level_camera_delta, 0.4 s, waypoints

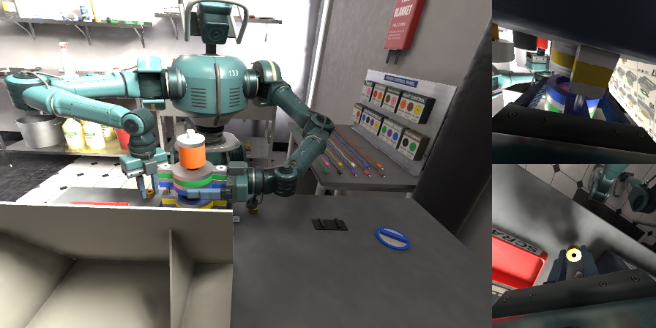R -262 393 575, -1 100 0, 73 1 68, 26. L -103 294 481, -100 5 -1, 1 1 -100, 94. Base. Camera 1253, 2 45 89, 100 -5 0

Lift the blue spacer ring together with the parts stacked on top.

R500523500500500500474 L499479499500500501490 B500500500
